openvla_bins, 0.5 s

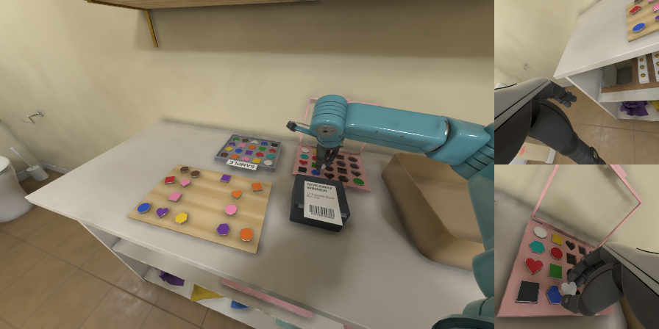R 243 1 531, 1 78 63, 76 -42 50, 22, tips 15 27 124, 24 63 125, 7 65 125. L -446 220 199, 0 79 62, 41 56 -72, 96, tips 15 12 123, 21 -106 124, 4 -106 125. Base. Head -24 38. Camera 380, 0 -79 -62

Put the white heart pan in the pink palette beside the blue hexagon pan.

149 142 126 128 166 156 19 128 128 128 128 128 128 128 128 128 128 128 128 128 128 128 255 128 128 128 128 128 128 128 128 128 128 128 128 128 128
